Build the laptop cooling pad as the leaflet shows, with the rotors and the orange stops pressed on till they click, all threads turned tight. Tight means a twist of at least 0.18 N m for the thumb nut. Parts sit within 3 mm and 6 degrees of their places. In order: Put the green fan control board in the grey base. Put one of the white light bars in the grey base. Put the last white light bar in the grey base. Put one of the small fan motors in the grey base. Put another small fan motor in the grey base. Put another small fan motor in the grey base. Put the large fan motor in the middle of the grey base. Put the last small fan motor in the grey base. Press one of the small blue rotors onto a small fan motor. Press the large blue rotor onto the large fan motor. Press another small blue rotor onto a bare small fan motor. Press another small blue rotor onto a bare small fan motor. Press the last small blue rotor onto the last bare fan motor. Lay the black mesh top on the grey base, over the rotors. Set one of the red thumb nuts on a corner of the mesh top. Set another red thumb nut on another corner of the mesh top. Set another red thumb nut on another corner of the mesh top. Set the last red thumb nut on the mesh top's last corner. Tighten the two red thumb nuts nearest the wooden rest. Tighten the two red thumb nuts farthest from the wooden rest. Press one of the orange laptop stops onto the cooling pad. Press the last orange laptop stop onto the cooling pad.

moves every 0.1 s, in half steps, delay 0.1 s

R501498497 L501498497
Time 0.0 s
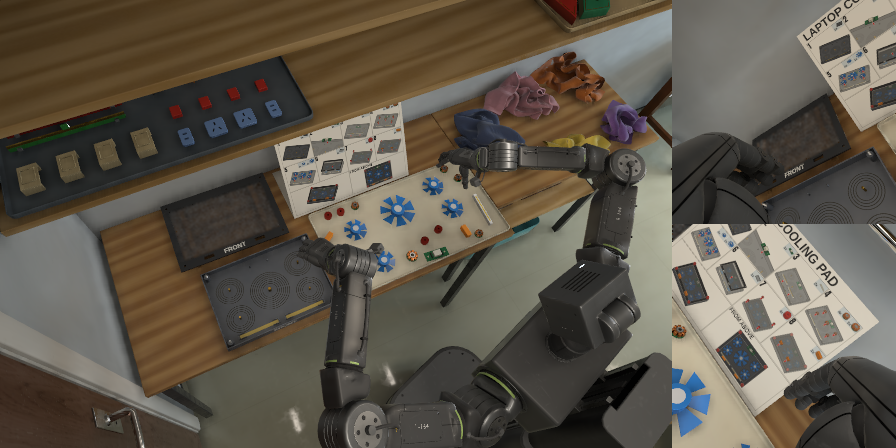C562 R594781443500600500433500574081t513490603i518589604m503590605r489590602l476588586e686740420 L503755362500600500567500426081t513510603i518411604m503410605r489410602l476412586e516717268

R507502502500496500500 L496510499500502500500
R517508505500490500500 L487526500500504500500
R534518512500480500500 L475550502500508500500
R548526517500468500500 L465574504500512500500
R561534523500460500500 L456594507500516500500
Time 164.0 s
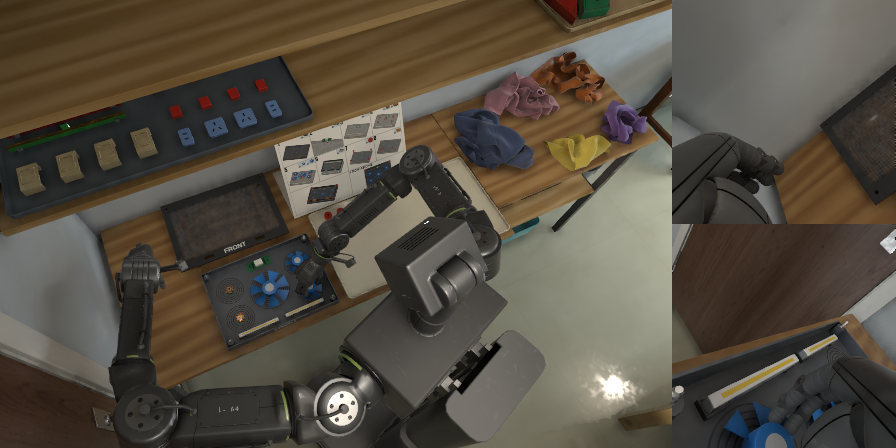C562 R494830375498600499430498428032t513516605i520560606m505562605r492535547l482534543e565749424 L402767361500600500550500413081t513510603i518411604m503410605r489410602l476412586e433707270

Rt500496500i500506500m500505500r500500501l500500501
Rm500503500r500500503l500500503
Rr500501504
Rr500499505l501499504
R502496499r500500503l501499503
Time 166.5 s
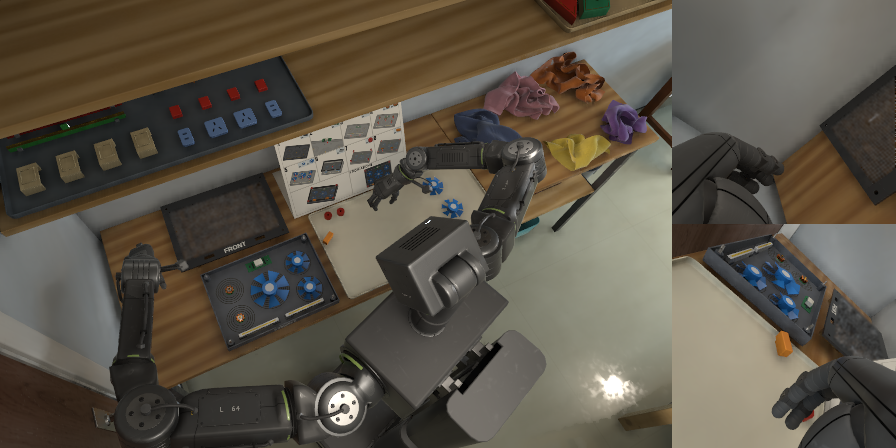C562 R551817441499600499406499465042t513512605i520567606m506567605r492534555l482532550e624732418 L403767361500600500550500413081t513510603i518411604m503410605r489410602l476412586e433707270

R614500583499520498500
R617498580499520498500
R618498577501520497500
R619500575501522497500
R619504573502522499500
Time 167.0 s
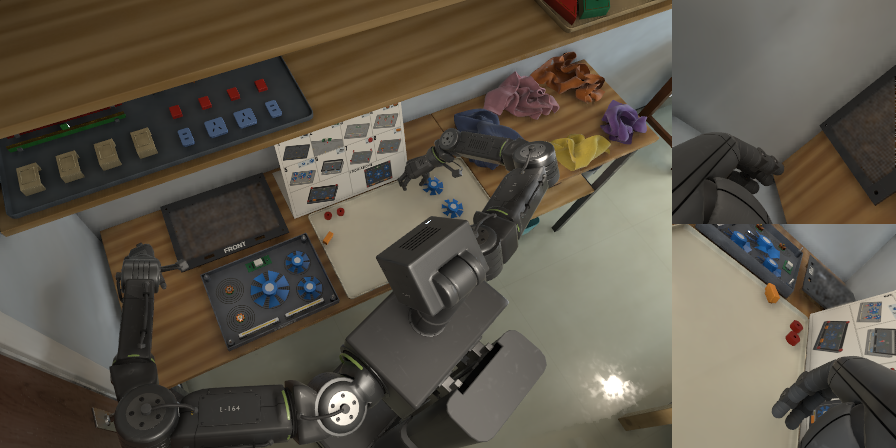C562 R575817458499600499402499480042t513512605i520567606m506567605r492534555l482532550e629730415 L403767362500600500550500413081t513510603i518411604m503410605r489410602l476412586e433707270

R613510569502520499500
R589524554502514499500
R559536535501510497500
R529532515
hold
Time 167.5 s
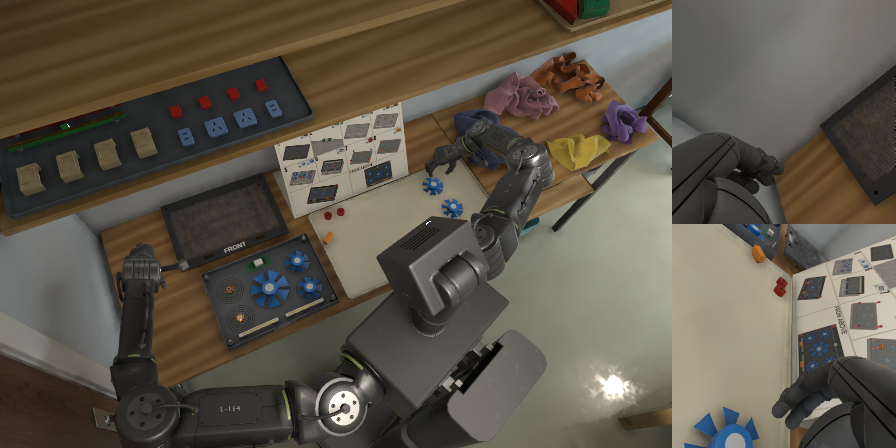C562 R597821472499600499400499493042t513512605i520567606m506567605r492534555l482532550e626734417 L403767362500600500550500413081t513510603i518411604m503410605r489410602l476412586e433707270

hold
hold
hold
hold
hold
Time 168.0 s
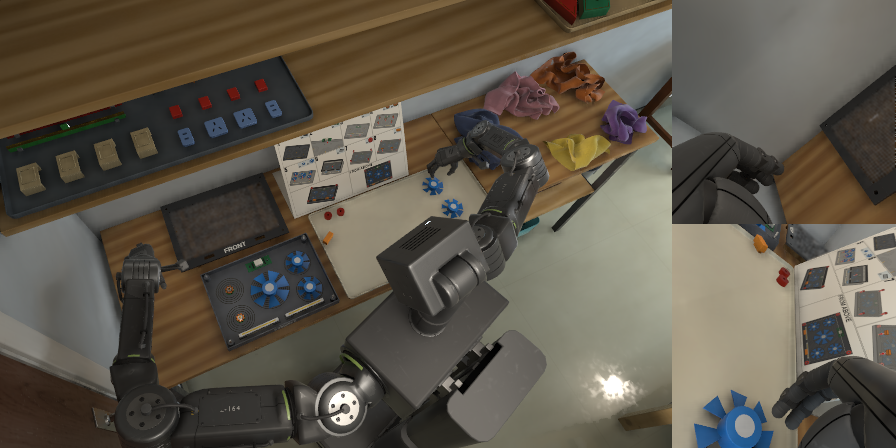C562 R598823472500600500400500494042t513512605i520567606m506567605r492534555l482532550e624736417 L403767362500600500550500413081t513510603i518411604m503410605r489410602l476412586e433707270

hold
R499498496
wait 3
R492504490501500502500t500499500i500501500m500501500
R485512482501500504500
R480524473500500506500
R477536472500500506500
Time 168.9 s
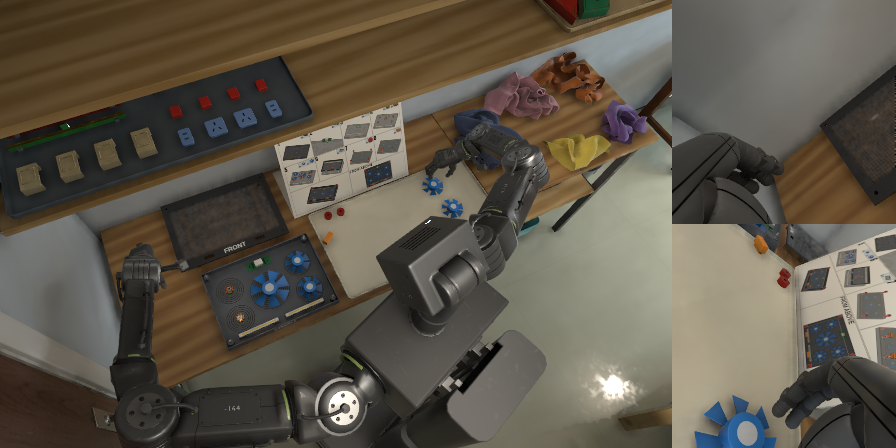C562 R597825471499600500400499494044t513511605i520567606m506568605r492534555l482532550e625736417 L403767362500600500550500413081t513510603i518411604m503410605r489410602l476412586e433707270

R483540476
R491538486
R498524494501500502500
R499512496
hold
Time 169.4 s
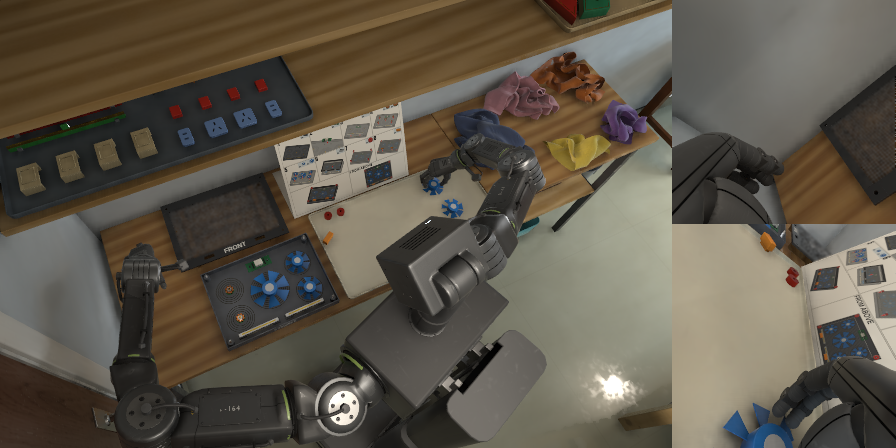C562 R594832468496600500400496494044t513511605i520567606m506568605r492534555l482532550e624741416 L403767362500600500550500413081t513510603i518411604m503410605r489410602l476412586e433707270

hold
hold
Rt500503500i500497500m500497500
Rt500505500i500495500m500495500
Rt500505500i500495500
Rt500505500i500494500m500495500
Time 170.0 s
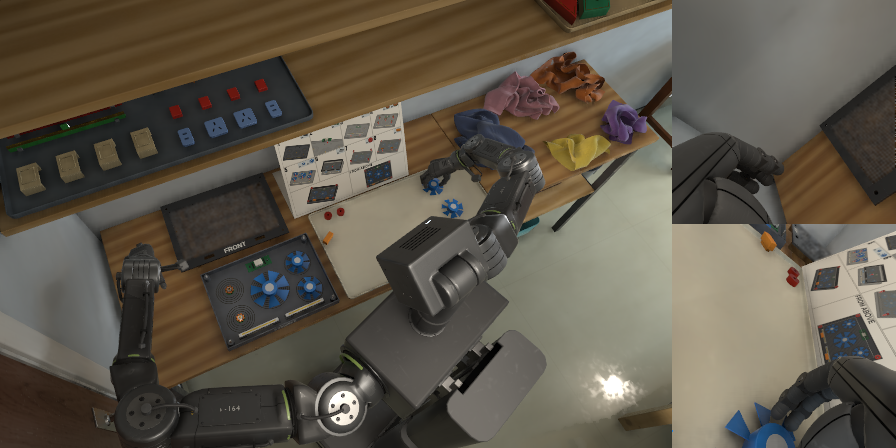C562 R594832468496600500400496494037t513514605i520564606m506564605r492534555l482532550e624741416 L403767362500600500550500413081t513510603i518411604m503410605r489410602l476412586e433707270

Rt500504500i500494500m500495500
Rt500504500i500494500m500495500
Rt500501500i500498500m500499500
Rt500507499i499498499m500499499r500500499l500501499
Rt501512498i499496499m500497499r500500497l500500498
Rt501514497i499494498m500495498l501500498
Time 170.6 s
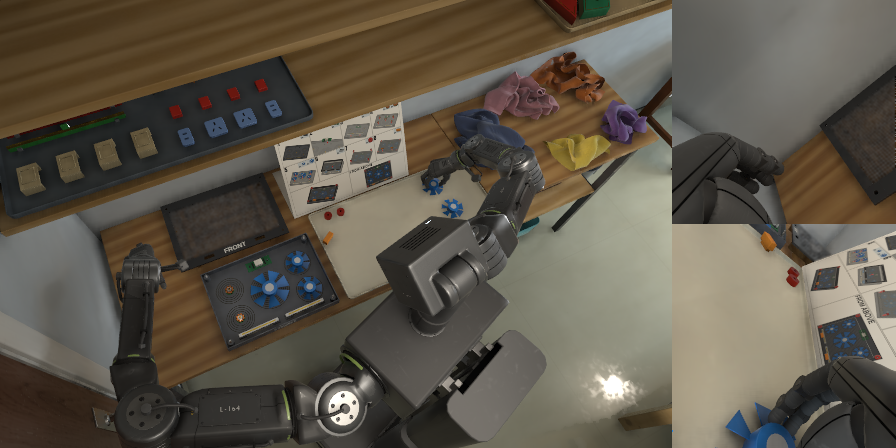C562 R594832468496600500400496494030t513517605i520559606m506561605r492534555l482533549e624741416 L403767362500600500550500413081t513510603i518411604m503410605r489410602l476412586e433707270

R501496497t501512497l501500498
R501478497t501512497i499492498m499493498r500500498l501500498
R497456497r499500498l500500498
R480428490i499493499r499500498l500500498
R455416482
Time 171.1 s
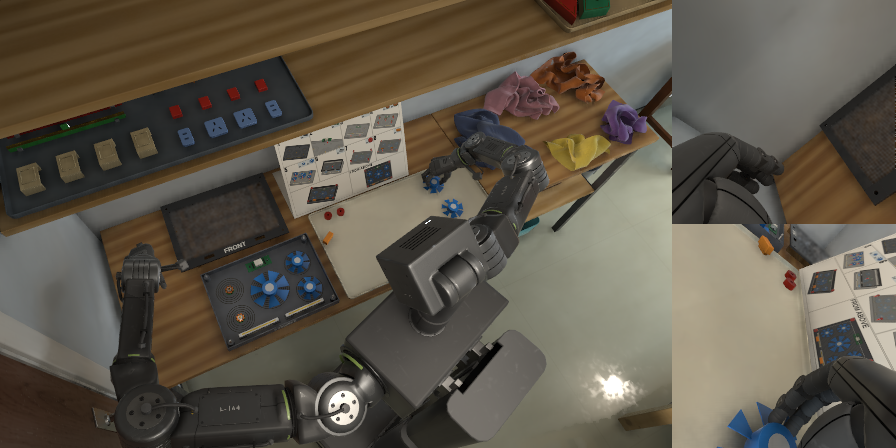C562 R593828468496600500400496494028t513518604i520558605m505560605r492534551l483533546e625739416 L403767362500600500550500413081t513510603i518411604m503410605r489410602l476412586e433707270

R423430468r500501498l500500498
R396454458
R377478452
R372490449500498500500t500513497r500501498l500501499
R371496447
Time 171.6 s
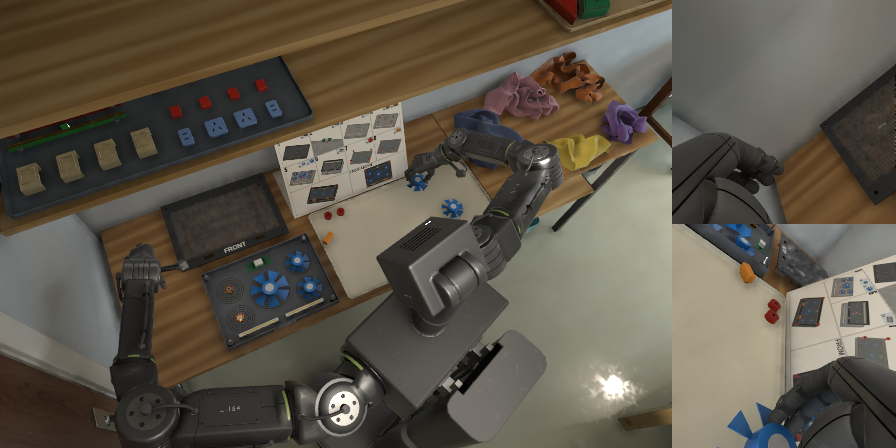C562 R575817461497600500400497494028t513518604i520558606m505560605r492535549l482533544e630730414 L403767361500600500550500413081t513510603i518411604m503410605r489410602l476412586e433707270

R373496445
R374496442
R374496438
R376498435
R379498432500500500500
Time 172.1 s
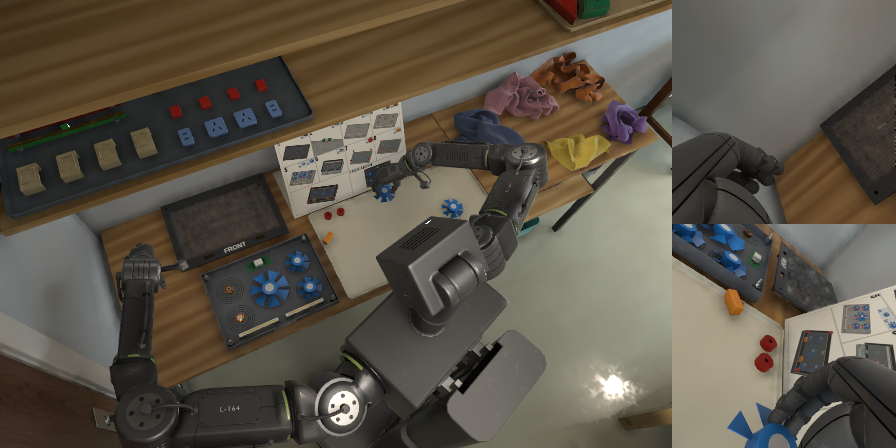C562 R548817449497600500400497493028t512518604i520558606m505560605r492536547l482534543e625734417 L403767361500600500550500413081t513510603i518411604m503410605r489410602l476412586e433707270

R380498430
R381496427
R384496424500498500500
R388498421
R389498418
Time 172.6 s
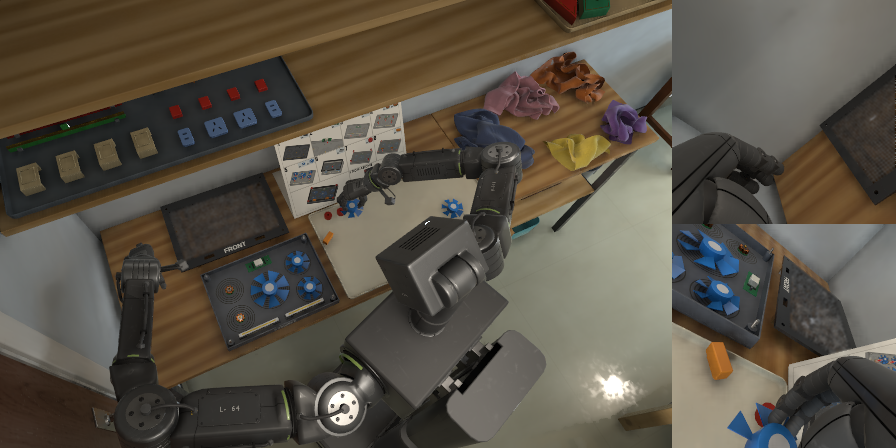C562 R522817434498600500400498492028t512518604i520558606m505560605r492536547l482534543e613741422 L403767361500600500550500413081t513510603i518411604m503410605r489410602l476412586e433707270

R390498416
R394496414
R395496412
R397498407
R401498403502500499500
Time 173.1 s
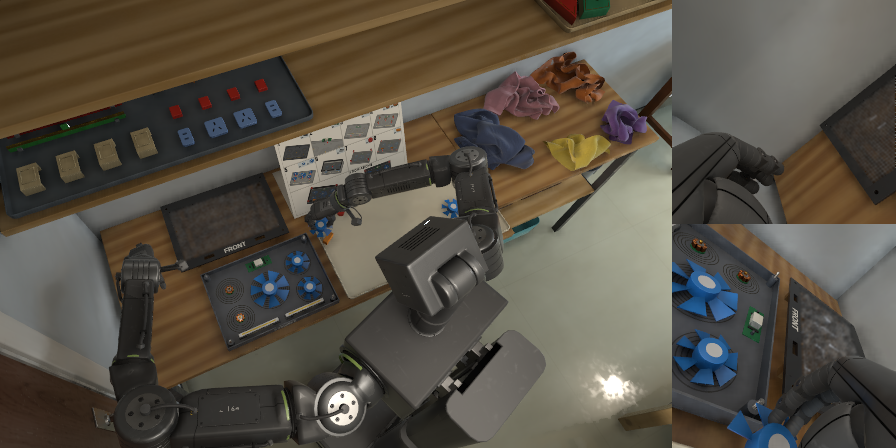C562 R498817417498600500400498492028t512518604i520558606m505560605r492536547l482534543e595750425 L402767361500600500550500413081t513510603i518411604m503410605r489410602l476412586e433707270

R404498400
R406498400500498500500
R409498398e395536471
R411498398e394530465
R414498392
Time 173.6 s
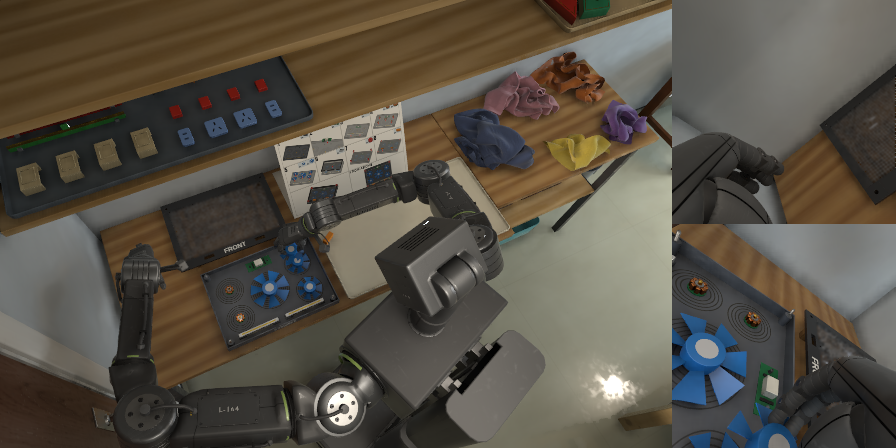C562 R477817396499600500400499491028t512518604i520558606m505560605r492536547l482534543e574759421 L402767361500600500550500413081t513510603i518411604m503410605r489410602l476412586e433707270

R417498389
R421498388502500499500
R422498387
R424498387500498500500e398508434
R426500386e401500429
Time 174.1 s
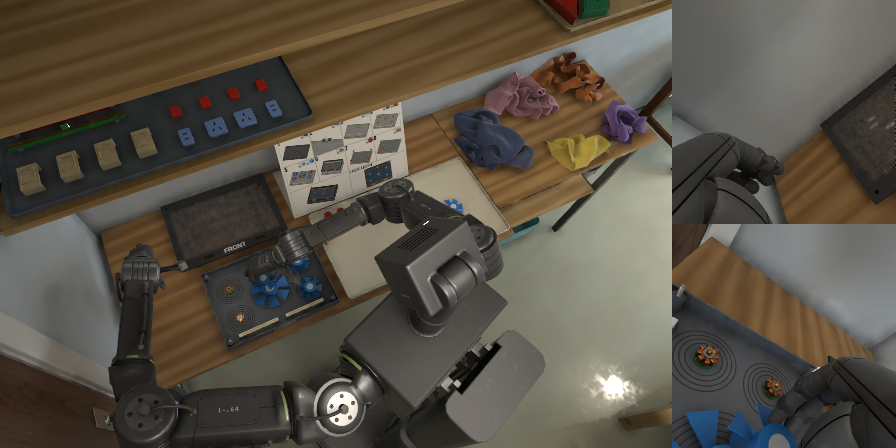C562 R459817373500600500400500491028t512518604i520558606m505560605r492536547l482534543e552765410 L402767361500600500550500413081t513510603i518411604m503410605r489410602l476412586e433707270

R430512391e409502422
R437528399
R456542429
R477548459
R493536486
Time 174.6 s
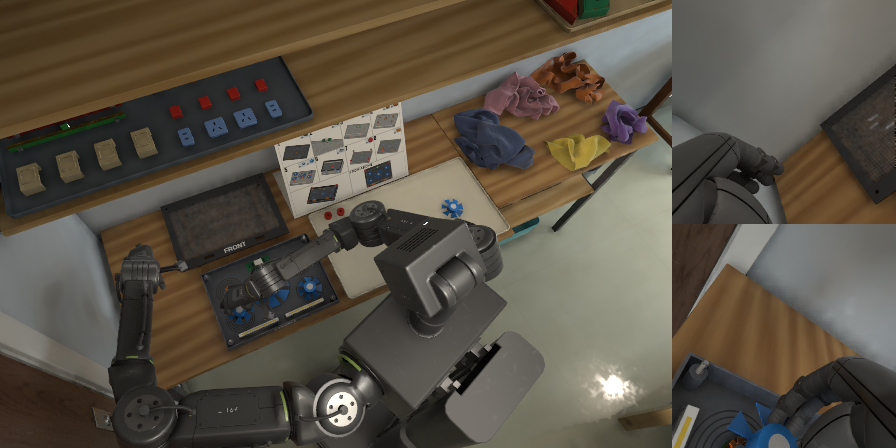C562 R445822352500600500400500490028t512518604i520558606m505560605r492536547l482534543e533767394 L402767361500600500550500413081t513510603i518411604m503410605r489410602l476412586e433707270

R501522497
R503506501
hold
hold
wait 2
R504500501
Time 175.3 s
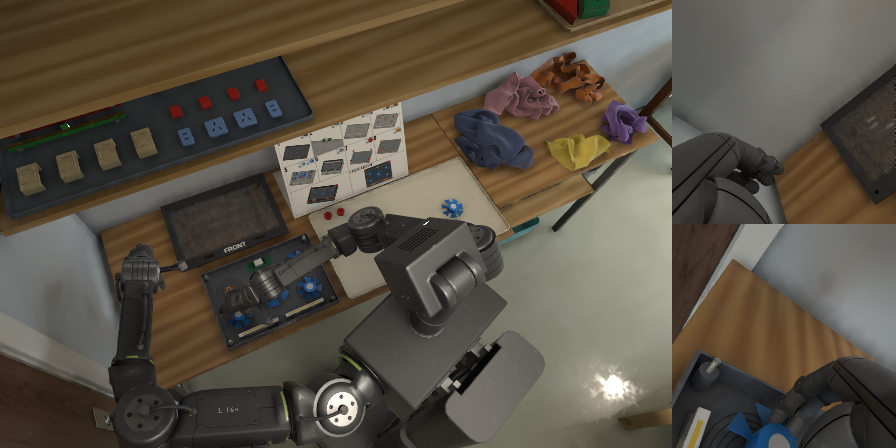C562 R444826351500600500400500490028t512518604i520558606m505560605r492536547l482534543e533769391 L402767361500600500550500413081t513510603i518411604m503410605r489410602l476412586e433707270

R505500502
hold
hold
R504498501
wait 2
R504500499501500502500
R503504497499500504500
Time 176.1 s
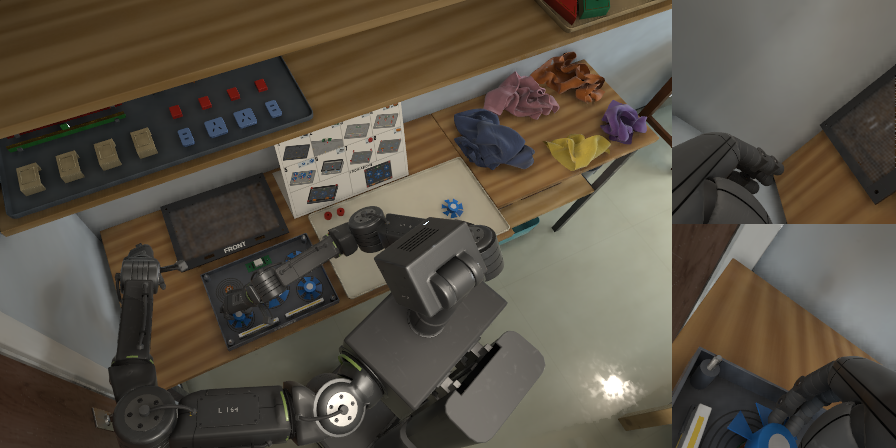C562 R445826352500600500400500490028t512518604i520558606m505560605r492536547l482534543e533769391 L402767361500600500550500413081t513510603i518411604m503410605r489410602l476412586e433707270

R503506497
R501508497
R502512499
R502514499
R503514501
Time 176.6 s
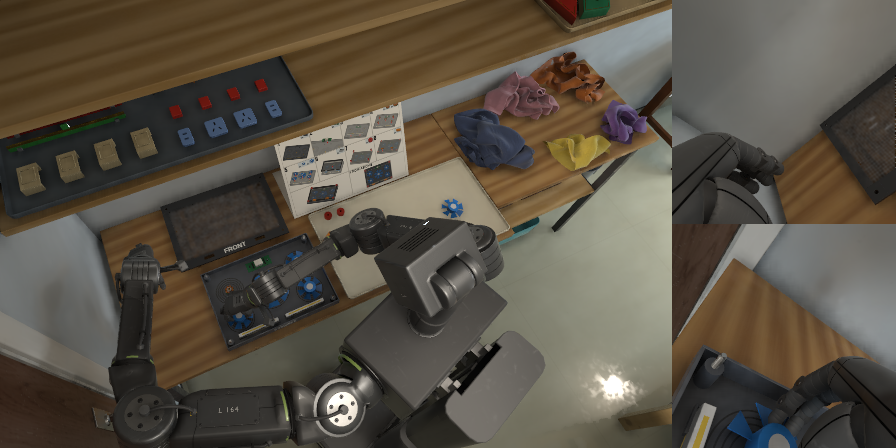C562 R445828351498600500400498490028t512518604i520558606m505560605r492536547l482534543e534770390 L402767361500600500550500413081t513510603i518411604m503410605r489410602l476412586e433707270

R503512501
hold
R504504499
hold
hold
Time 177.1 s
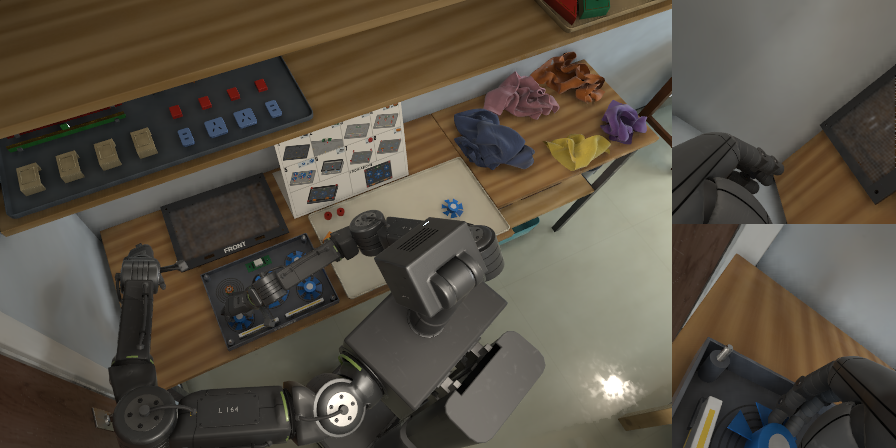C562 R445830351498600500400498490028t512518604i520558606m505560605r492536547l482534543e534771390 L402767361500600500550500413081t513510603i518411604m503410605r489410602l476412586e433707270

hold
R503502501
R503508501
R503512501
R502516499
R504518501
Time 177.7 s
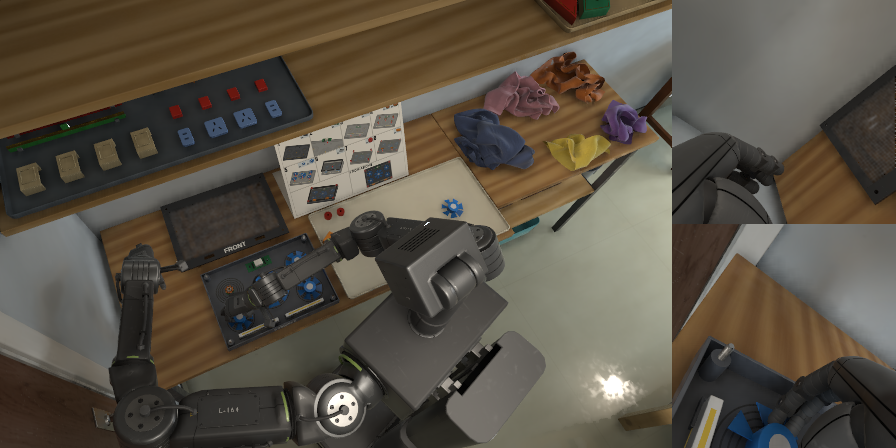C562 R444831351497600500401497490028t512518604i520557605m505560604r492536547l482534543e534771389 L403767361500600500550500413081t513510603i518411604m503410605r489410602l476412586e433707270

R504520501m501495500r500501499l500501500
R504522501
hold
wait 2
R504510501
R504502501
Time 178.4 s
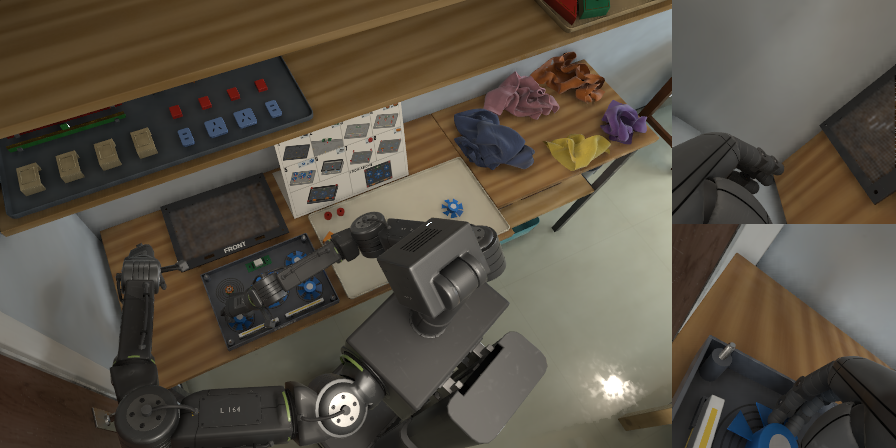C562 R444831351497600500401497490028t512517604i520557605m505560604r492537547l482535543e534772389 L403767361500600500550500413081t513510603i518411604m503410605r489410602l476412586e433707270

R504498501
R504494501
R504494501
hold
Ri499493498m500494498
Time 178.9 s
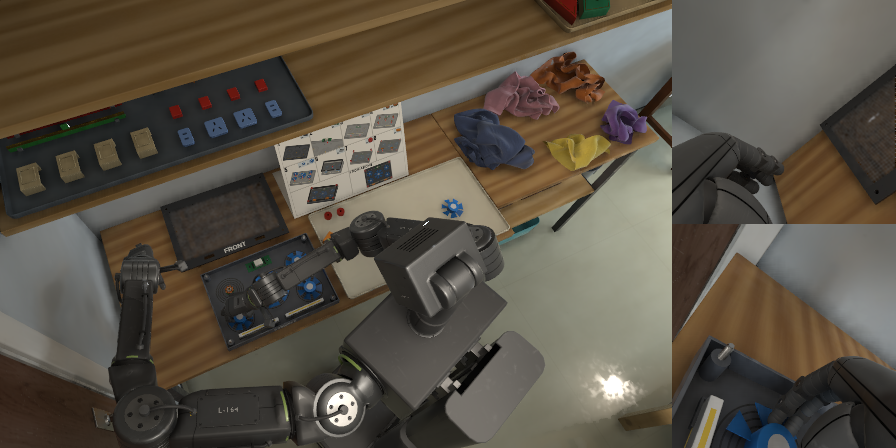C562 R445831351498600500400498490029t512518604i520558606m505560605r492537547l482535543e534772389 L402768361500600500550500413081t513510603i518411604m503410605r489410602l476412586e433707270

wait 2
Rt501506499i500497499m500497499
Rt500501500i500500501m500500501
Rt500499500i500501500m500501500
Rt500498500i500501500m500502500
Rt500498500i500502500m500502500
R502498499t500497500i500503500m500503500
Rt500496500i499507500m500504500r500499503l500500501
Rt500497500l501499504
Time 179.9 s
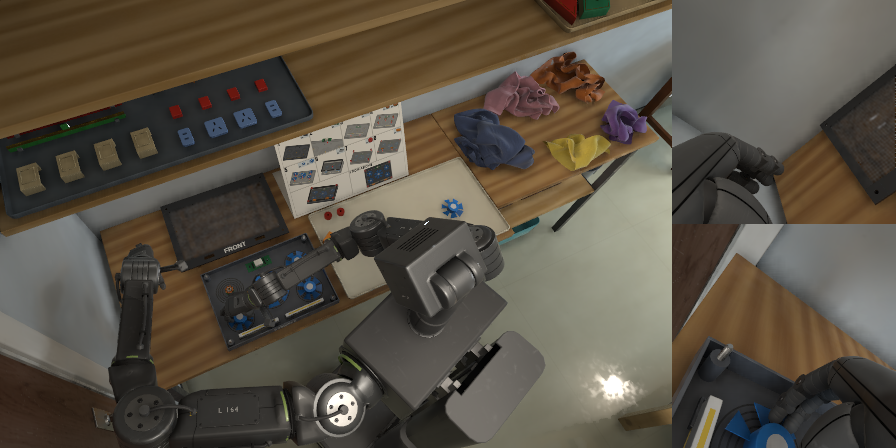C562 R445830351498600500400498490036t512514604i520562606m506564606r492536547l481535543e534771389 L402767361500600500550500413081t513510603i518411604m503410605r489410602l476412586e433707270

Rr500498506l500499503
Rr500500503
R504486499r500500503l500500501
R504466501r500500502l500500501e495484515
R515444514500498500500
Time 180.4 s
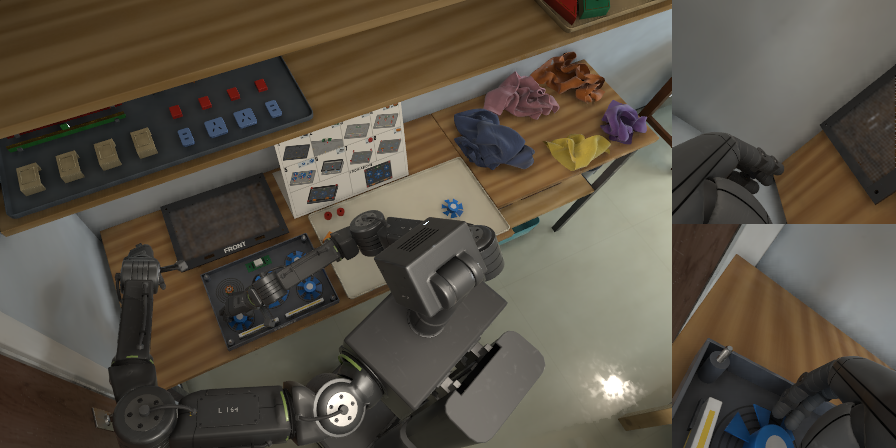C562 R445829351498600500400498490042t512512604i519567606m506566606r492535553l481534547e534771389 L402767361500600500550500413081t513510603i518411604m503410605r489410602l476412586e433707270

R535428534500496500500l500500501
R561432559500494500500r500500501l501500501
R582452582500490500500l501500501
R596476593500488500500r500499501l501499502e592474593
R602490598499488498500
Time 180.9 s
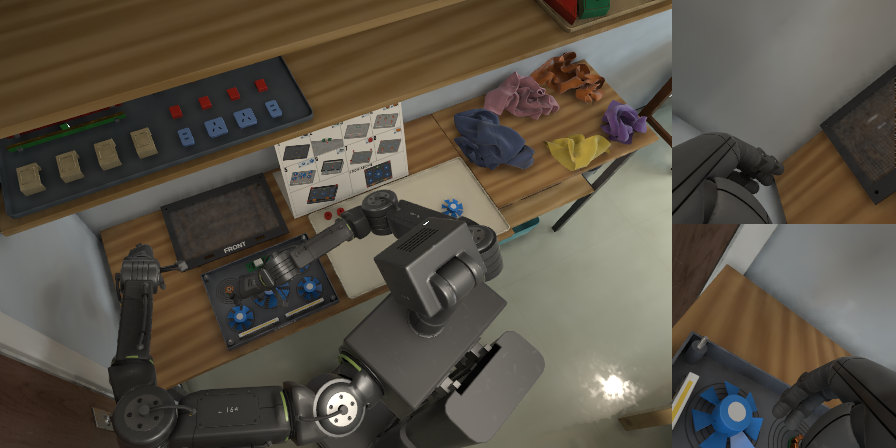C562 R455817361497600500401497487042t512512604i519567606m506567606r492535555l482534548e541767402 L402767361500600500550500413081t513510603i518411604m503410605r489410602l476412586e433707270

R605494599499488498500
R606496598499488498500
R606496598499488498500
R608498598501488497500
R610498595501490497500e609448546
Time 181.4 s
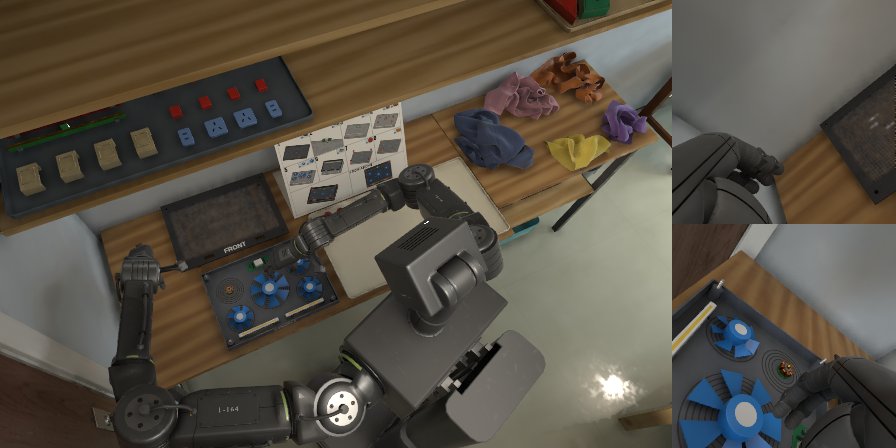C562 R476816382497600500403498478042t512512604i519567606m506567606r492534555l482533550e565761419 L402767361500600500550500413081t513510603i518411604m503410605r489410602l476412586e433707270

R611498593499488498500
R613496592499488498500
R612496590499488498500
R614498589499490498500
R615496587499490498500
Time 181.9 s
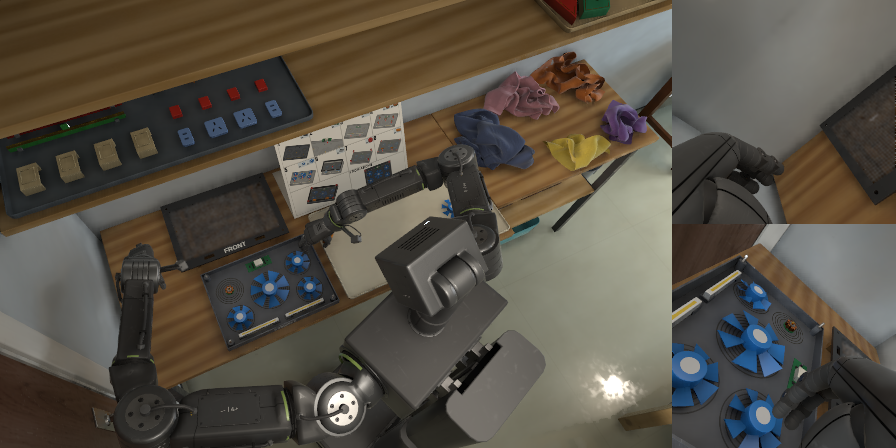C562 R500816402498600500405498470042t512512604i519567606m506567606r492534555l482533550e589749426 L402767361500600500550500413081t513510603i518411604m503410605r489410602l476412586e433707270

R616496584499488498500
R618496584500488500500
R618498582500488500500
R619498581502488499500
R621498579501488497500
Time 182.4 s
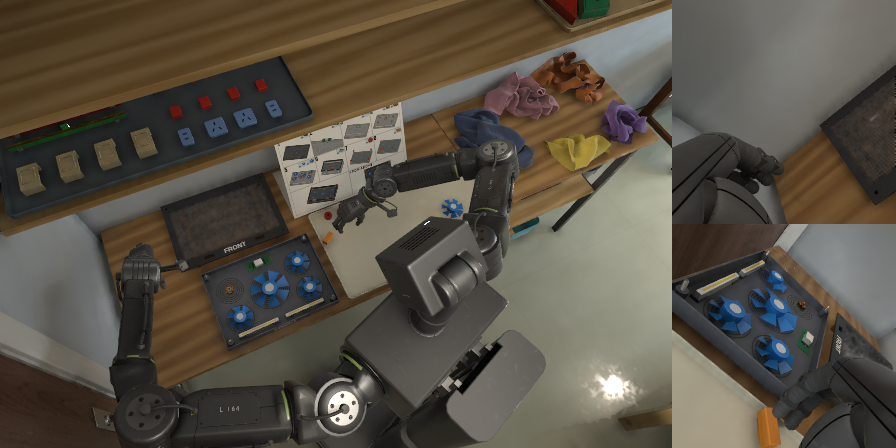C562 R524815419498600500408499462042t512512604i519567606m506567606r492534555l482533550e610740424 L403767361500600500550500413081t513510603i518411604m503410605r489410602l476412586e433707270

R622496576501488497500
R623496573499490498500
R623496573499490498500
R624498571499488498500
R625496567500488500500
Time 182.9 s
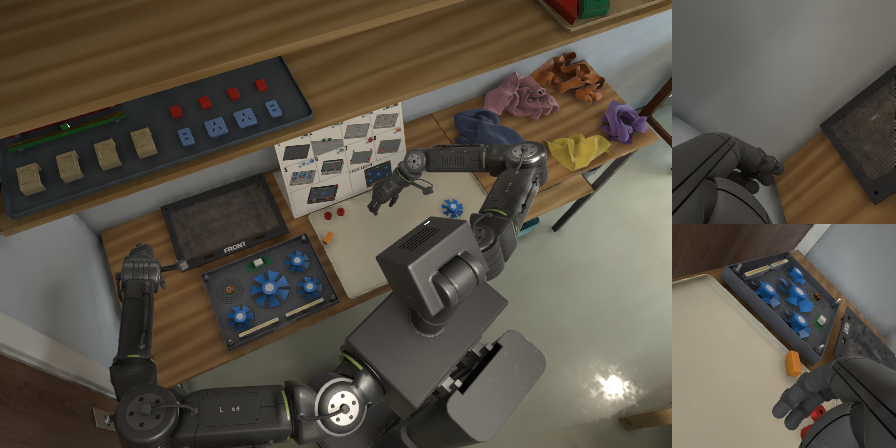C562 R550815435499600500411499454042t512512604i519567606m506567606r492534555l482533550e625733418 L403767361500600500550500413081t513510603i518411604m503410605r489410602l476412586e433707270

R625496567502488499500
R626496564501488497500
R626498562501488497500
R625498560501490497500
R612498554501490497500
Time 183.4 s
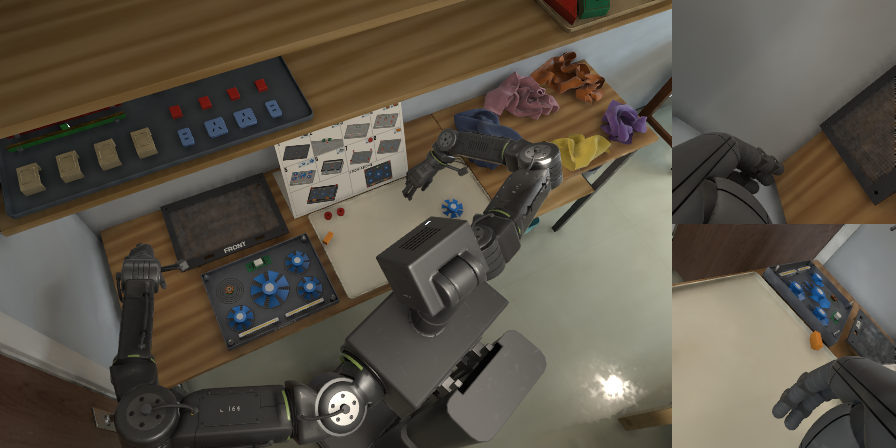C562 R577814449499600500415499447042t512512604i519567606m506567606r492534555l482533550e630729414 L403767361500600500550500413081t513510603i518411604m503410605r489410602l476412586e433707270

R592498544501492497500
R563498529499494498500
R534498513
R514498504
hold
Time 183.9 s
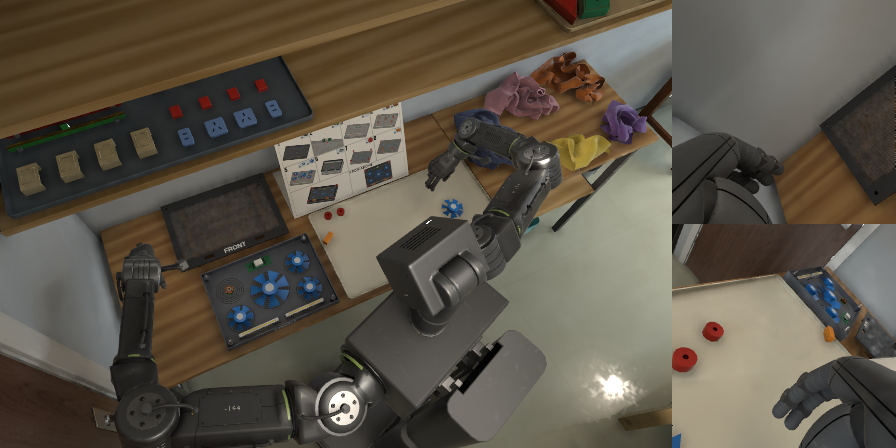C562 R593814457499600500418499443042t512512604i519567606m506567606r492534555l482533550e630730414 L403767362500600500550500413081t513510603i518411604m503410605r489410602l476412586e433707270

hold
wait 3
R499500496
hold
R499500496
R499498496
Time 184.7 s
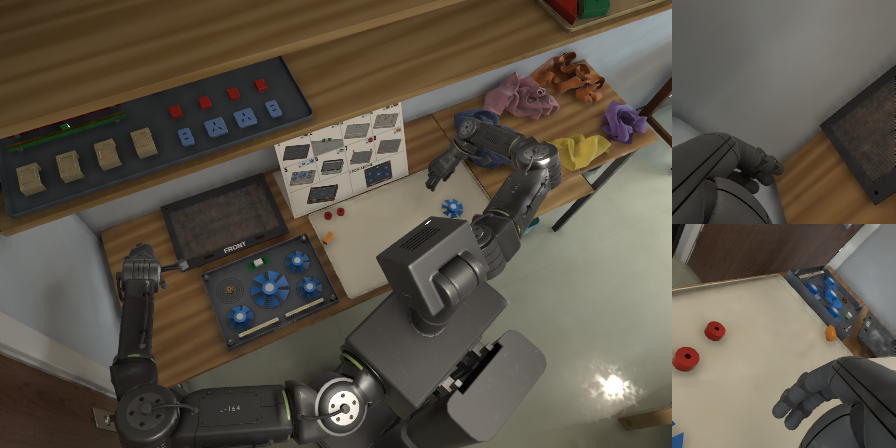C562 R593814457500600500418500443042t512512604i519567606m506567606r492534555l482533550e630730414 L403767362500600500550500413081t513510603i518411604m503410605r489410602l476412586e433707270

hold
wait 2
B502501495
B507503481
B513506463
B518508451
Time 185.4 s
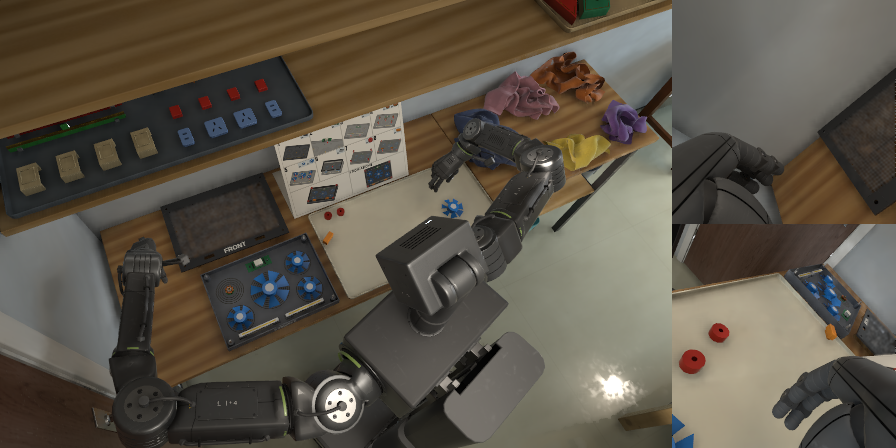C562 R596814456500600500416500446042t512512604i519567606m506567606r492534555l482533550e631730413 L403767368500600501547501412081t513510603i518411604m503410605r489410602l476412586e431707273

B519508450
B516507459
B509504476
hold
hold
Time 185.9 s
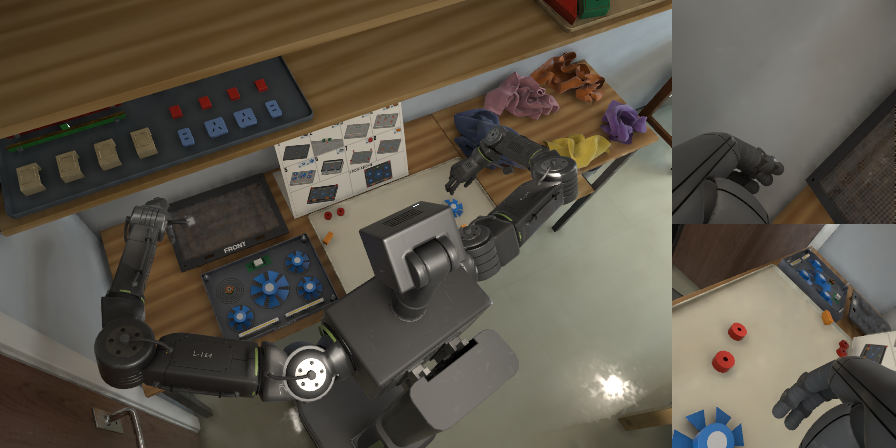C562 R609814453500600500409500458042t512512604i519567606m506567606r492534555l482533550e639730404 L405768392500600500534500406081t513510603i518411604m503410605r489410602l476412586e420707296

hold
hold
hold
hold
hold
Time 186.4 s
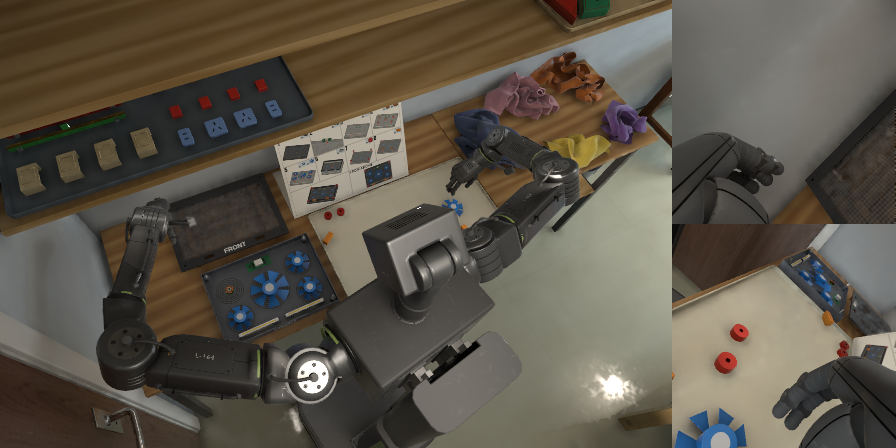C562 R609814452500600500409500458042t512512604i519567606m506567606r492534555l482533550e639730404 L406768392500600500534500406081t513510603i518411604m503410605r489410602l476412586e420707296

hold
hold
hold
R499502498
R501516497t500499500m500501500
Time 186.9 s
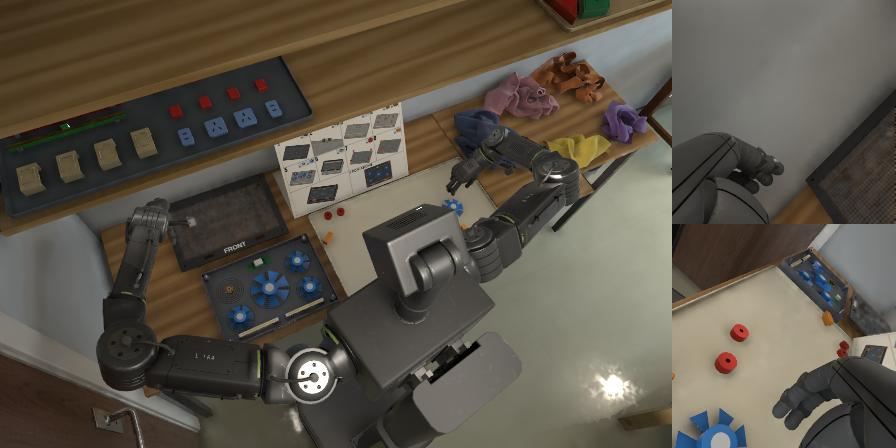C562 R609814452500600500409500458042t512512604i519567606m506567606r492534555l482533550e639730404 L406767392500600500534500406081t513510603i518411604m503410605r489410602l476412586e420707296

R501534497
R501546497
R501548497
R501534497
hold
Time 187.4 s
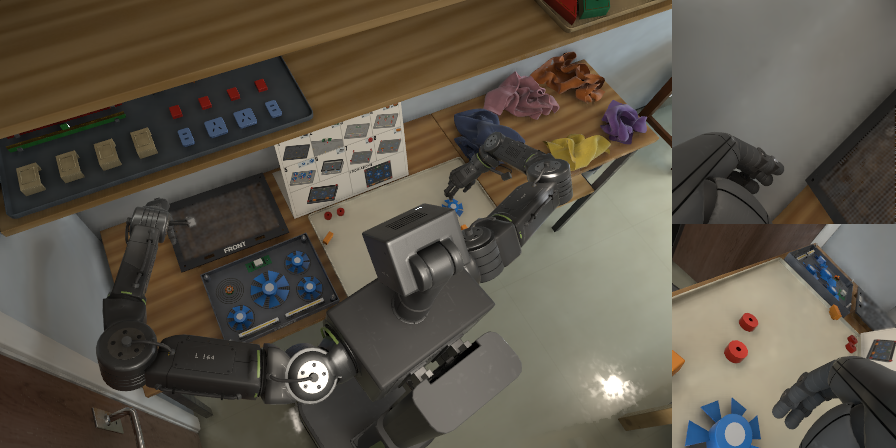C562 R609822452500600500409500458043t512511604i519567606m506567606r492534555l482533550e636734406 L406767392500600500534500406081t513510603i518411604m503410605r489410602l476412586e420707296

hold
hold
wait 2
R498500494500504500500
R499502492500508500500
R497506486499516503500
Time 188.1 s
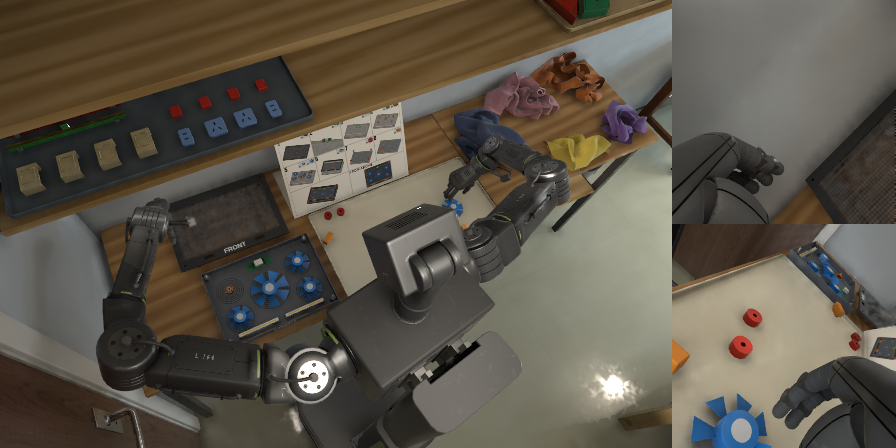C562 R609823452500600500409500458044t512511604i519567606m506567606r492534555l482533550e636735406 L406767392500600500534500406081t513510603i518411604m503410605r489410602l476412586e420707296

R498508484499520504500
R499512479499526504500
R498514477499530504500
R498522477499528504500
R498528482499524503500
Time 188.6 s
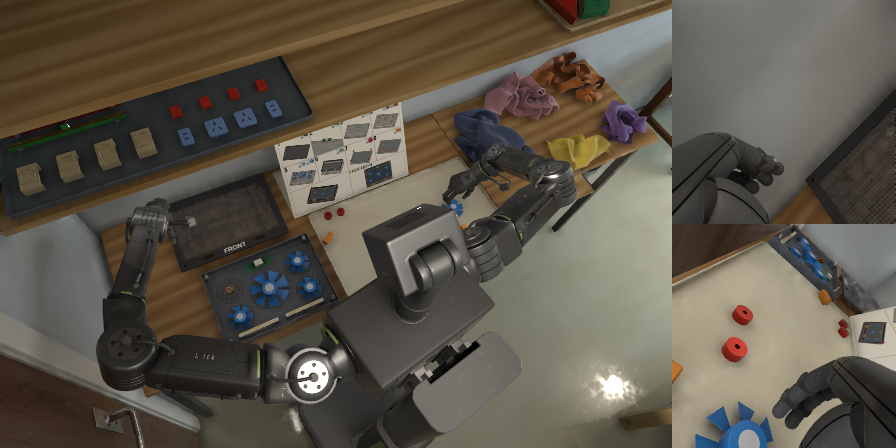C562 R609826449498600500404498473044t512511604i519567606m506567606r492534555l482533550e638733404 L406767392500600500534500406081t513510603i518411604m503410605r489410602l476412586e420707296

R498532488499516503500
R497532492
R499522496
hold
R501502497
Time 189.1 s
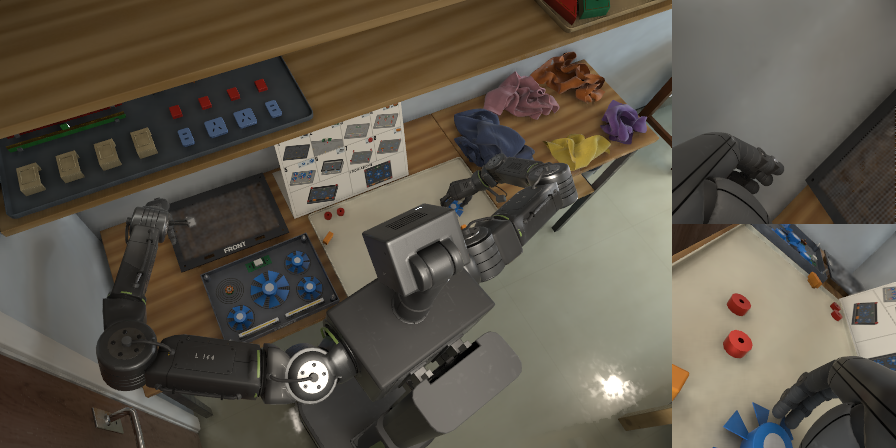C562 R608832447496600499401496484044t512511604i519567606m506567606r492534555l482533550e638735404 L406767392500600500534500406081t513510603i518411604m503410605r489410602l476412586e420707296

hold
hold
Rm499500500
Rt500505500i500495500m500495500
Rm500495500
Rt500505500i500494499m500495500
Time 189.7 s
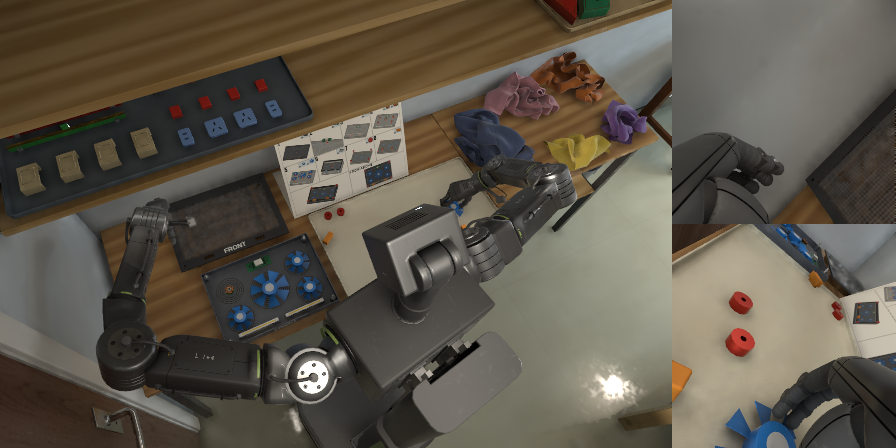C562 R608832447496600499401496484042t512512604i519566606m505567605r492534555l482533550e638736404 L406767391500600500534500406081t513510603i518411604m503410605r489410602l476412586e420707296

Rt500501500i500493499m500495500
Rt500499500m500495500
Ri500501500m500495500
Ri500502500m500495500
Rm500495500
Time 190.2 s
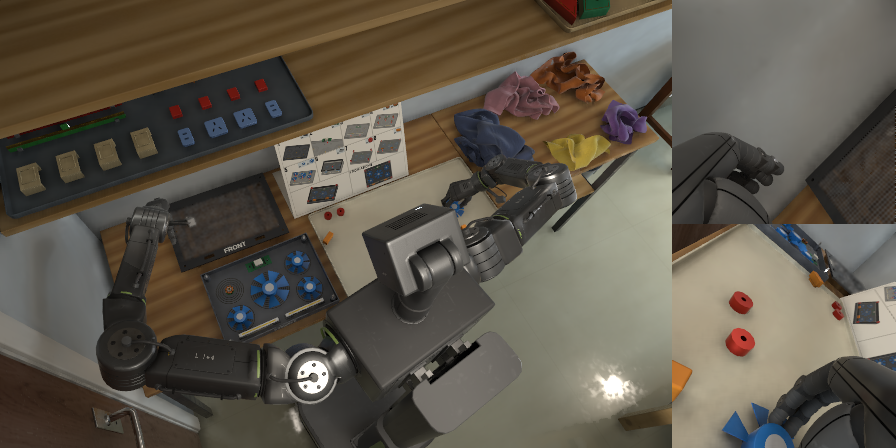C562 R608832447496600499401496484033t512514604i520559605m505559605r492534555l482533550e638736404 L406767391500600500534500406081t513510603i518411604m503410605r489410602l476412586e420707296

Rt501504500i500498500m500499499
Rt501510499i500496500m500498499r500500499l500500499
Rt501514498i500494499m500496498r500500497l500500498
Rt500509498i500497499
R499488498t500509499i500496499m500494498l501500498
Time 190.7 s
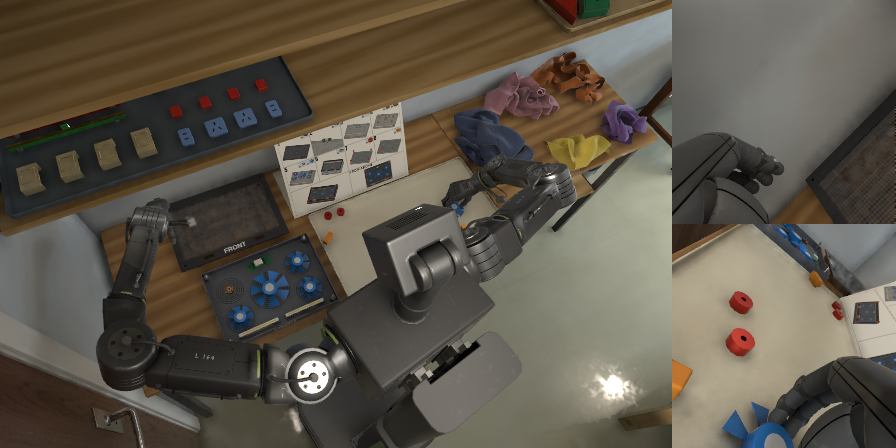C562 R608832447496600499401496484030t513516604i520558605m505558605r492534554l482533549e638735404 L406767391500600500534500406081t513510603i518411604m503410605r489410602l476412586e420707296

R499466498r500500498l501501498
R487440498500496500500r500500498
R463418498500492500500r500500498l500500498
R430422499502486499500
R397444502502480499500t500511498i499495499m499493498r500500498l500500498
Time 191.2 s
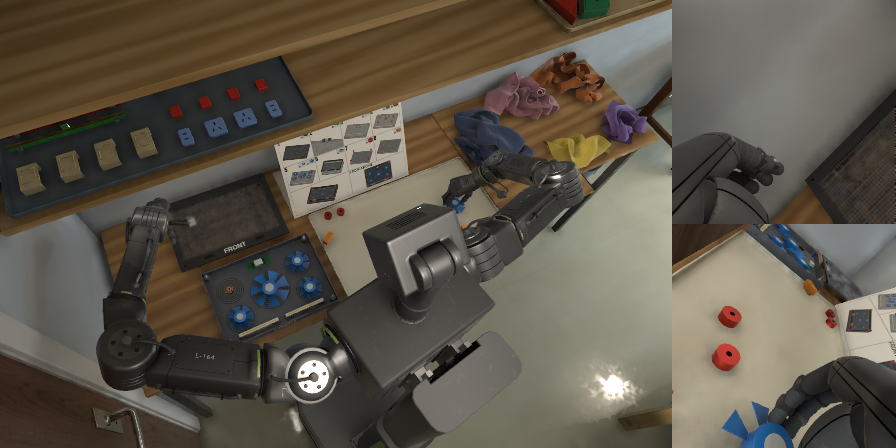C562 R606824447496600499402496482029t513516605i520558605m506558605r492534551l483533546e640730402 L406767392500600500534500406081t513510603i518411604m503410605r489410602l476412586e420707296

R374470502500474500500t500510498i499496499m499494498r500500498
R362488504500472500500t500509498r500501498l500501499
R359496503501472502500
R358496499503472501500t500511498e439544549
R360496494503474501500t500512498m500494498r499501499l500501499
